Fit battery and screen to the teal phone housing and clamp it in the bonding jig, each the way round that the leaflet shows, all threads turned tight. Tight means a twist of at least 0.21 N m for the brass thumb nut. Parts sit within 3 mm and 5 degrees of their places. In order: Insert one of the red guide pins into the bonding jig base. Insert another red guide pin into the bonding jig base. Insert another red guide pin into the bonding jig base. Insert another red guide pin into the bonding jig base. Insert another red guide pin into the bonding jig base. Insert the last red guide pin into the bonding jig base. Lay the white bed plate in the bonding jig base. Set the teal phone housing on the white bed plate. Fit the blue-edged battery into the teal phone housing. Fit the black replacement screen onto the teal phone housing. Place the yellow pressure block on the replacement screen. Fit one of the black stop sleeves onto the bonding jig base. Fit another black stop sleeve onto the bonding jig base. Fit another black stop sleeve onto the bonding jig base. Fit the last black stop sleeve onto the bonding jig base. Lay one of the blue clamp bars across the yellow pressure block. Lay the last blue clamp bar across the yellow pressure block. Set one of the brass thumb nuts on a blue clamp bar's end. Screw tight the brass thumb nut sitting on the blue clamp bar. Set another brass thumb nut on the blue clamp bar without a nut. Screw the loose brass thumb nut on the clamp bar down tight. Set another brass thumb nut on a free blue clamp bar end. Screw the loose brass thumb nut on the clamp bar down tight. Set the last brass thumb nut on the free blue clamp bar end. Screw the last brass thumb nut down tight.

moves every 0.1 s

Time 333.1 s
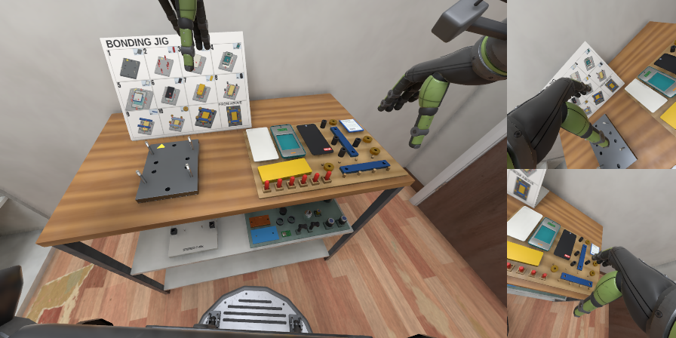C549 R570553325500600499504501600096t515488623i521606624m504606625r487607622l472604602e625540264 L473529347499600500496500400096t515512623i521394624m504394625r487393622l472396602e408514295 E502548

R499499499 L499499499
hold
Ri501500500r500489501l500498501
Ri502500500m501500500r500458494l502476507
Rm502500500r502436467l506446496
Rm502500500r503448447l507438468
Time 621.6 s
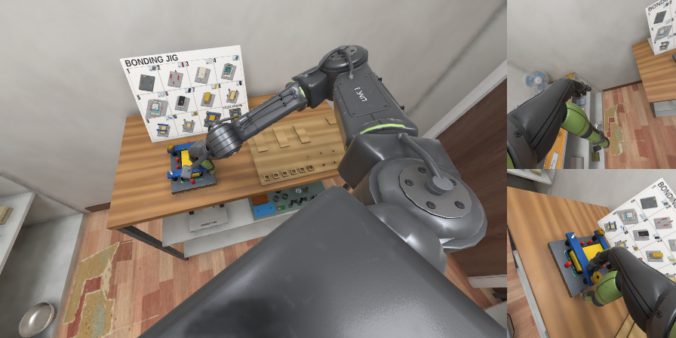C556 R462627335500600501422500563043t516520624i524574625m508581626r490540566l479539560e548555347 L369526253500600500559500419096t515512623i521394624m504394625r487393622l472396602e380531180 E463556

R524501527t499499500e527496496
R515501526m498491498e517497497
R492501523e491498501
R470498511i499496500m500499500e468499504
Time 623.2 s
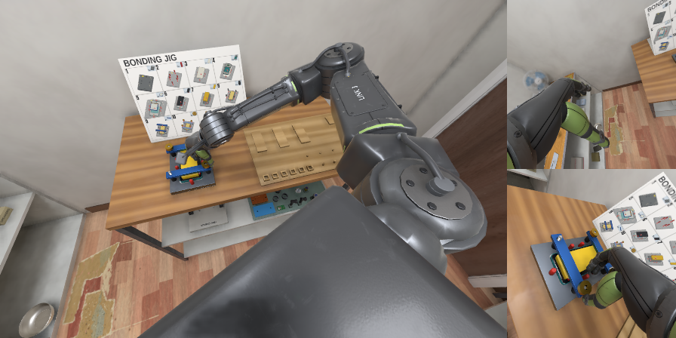C557 R457628342501600500423501563046t507513624i523573626m506574625r490540566l479539560e545554347 L369525253499600499559500419096t515512623i521394624m504394625r487393622l472396602e379531179 E463556

R501498464t509507500i500501500e490503500
R522499476t506507500e511501499
R528499499t501502500e526497499
R526500517
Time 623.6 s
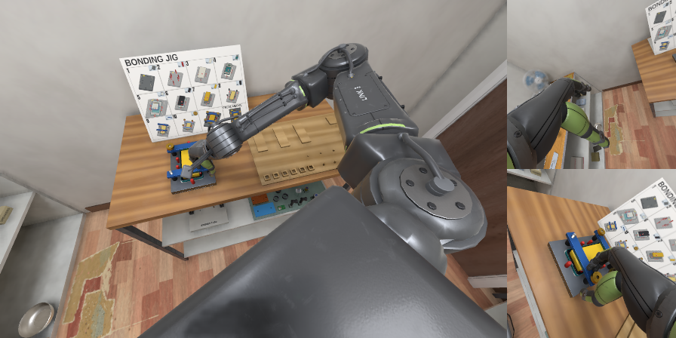C556 R463627335500600501422500563043t516520624i523574626m507581626r490540566l479539560e548554347 L369526253500600500559500419096t515512623i521394624m504394625r487393622l472396602e380531180 E463556

R524500526t499499500
R514501526m499491499
R491501523i498492499
R470499511m500499500
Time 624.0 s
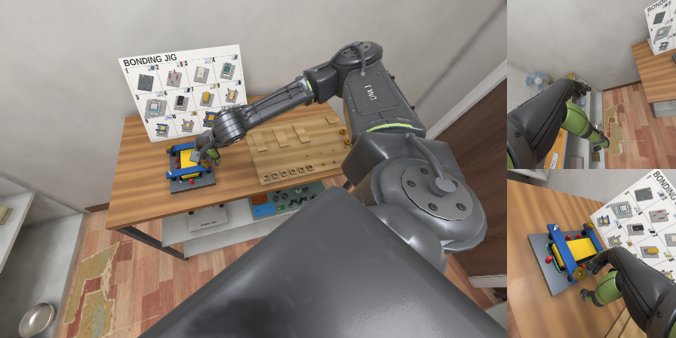C557 R464627344501600500423500563040t515519624i524575626m506573625r490540566l479539560e553553346 L369525253499600499559500419096t515512623i521394624m504394625r487393622l472396602e379531180 E463556

R464498487i500499500m500501500e460499504
R477499475
R502498483t508507500
R520499497t506510500
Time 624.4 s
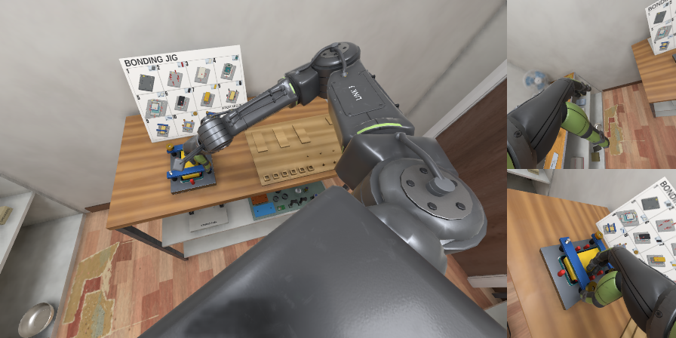C556 R456628338501600500422501563042t514517624i523574626m506574625r490540566l479539560e544554347 L369526253500600500559500419096t515512623i521394624m504394625r487393622l472396602e380531180 E463556

R519499502t501503500
hold
Rt499499500
hold
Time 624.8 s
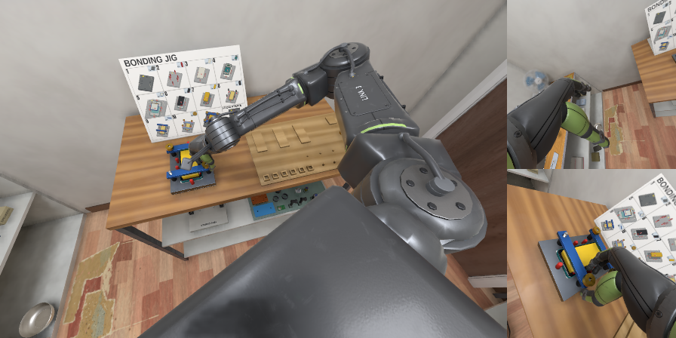C556 R460627339501600500423500563039t516520624i523574626m506574625r490540566l479539560e548554347 L369526253499600500559500419096t515512623i521394624m504394625r487393622l472396602e379531179 E463556

hold
R501499499
R503499499
hold
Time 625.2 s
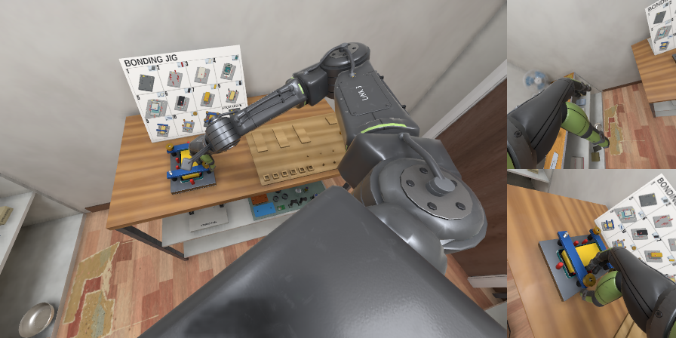C556 R461627339501600500423500563039t515520624i523574626m506574625r490540566l479539560e548554347 L369526253500600499559500419096t515512623i521394624m504394625r487393622l472396602e379531180 E463556

hold
hold
R500499486
R501499476
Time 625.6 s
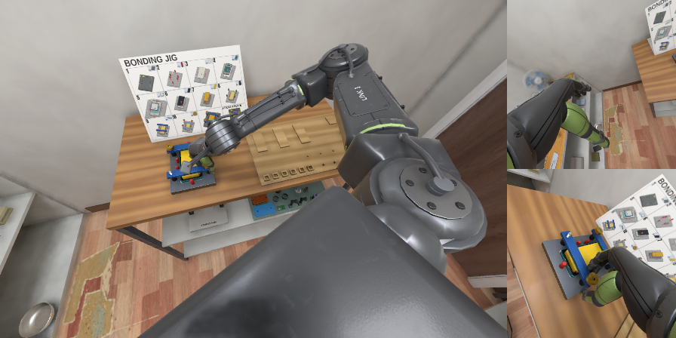C557 R461628336501600500423500563040t515520624i523574626m506574625r490540566l479539560e547554347 L369526253500600499559500419096t515512623i521394624m504394625r487393622l472396602e379531179 E463556

R508499490
R517500511
R523500523m500494499e526492497
R521500526m499490498e524491497
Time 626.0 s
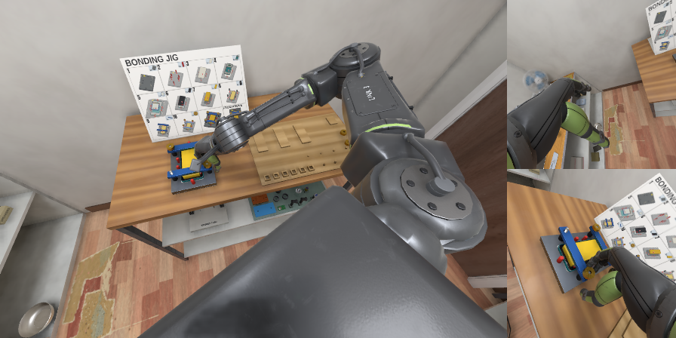C556 R465627338500600500422500563045t515520624i525580626m507579626r490540566l479539560e554554346 L369526253500600500559500419096t515512623i521394624m504394625r487393622l472396602e380531180 E463556

R500501525m500493498
R475500518i499493499m500499500
R464499495i500499500m500502501
R470499473m500502501
